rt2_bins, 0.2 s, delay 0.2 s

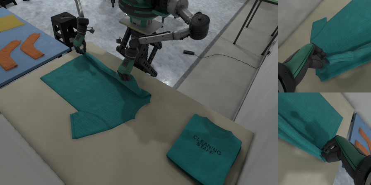R 353 -240 58, -24 -1 -97, 97 1 -24, 1, tips 16 43 122, 19 60 126, 3 59 124, -12 54 122, -28 56 109. L 413 232 137, -24 -1 -97, -97 0 24, 0, tips 16 -47 122, 21 -59 126, 3 -53 124, -12 -50 122, -27 -52 110. Base. Camera 974 736 852, -54 -38 -75, -62 78 5

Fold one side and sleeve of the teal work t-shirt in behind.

0 124 127 128 128 128 127 255 128 128 128 128 128 128 128 128 128 128 128 128 128 128 128 125 127 128 128 128 128 255 128 128 128 128 128 128 128 128 128 128 128 128 128 128 128 132 129 128
